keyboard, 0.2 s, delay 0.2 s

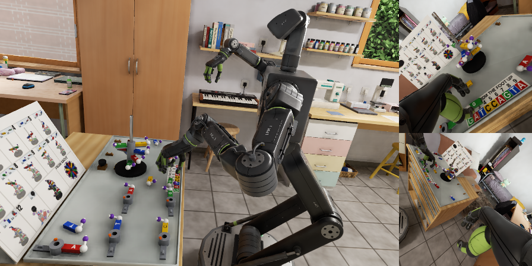R 102 239 1399, 0 100 0, -85 0 -53, 32, tips 15 23 124, 24 70 126, 6 70 125, -10 40 66, -21 39 60. L -51 481 809, 0 100 0, 100 0 -2, 32, tips 16 -23 125, 24 -70 125, 7 -70 125, -10 -40 66, -21 -39 59. Base. Camera 547, 4 37 93, 99 -11 0

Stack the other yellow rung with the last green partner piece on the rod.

L> d1 f17 x9 thumb 0 -2 0 index 0 1 0 middle 1 1 0 ring 0 0 -1 little 0 0 -1
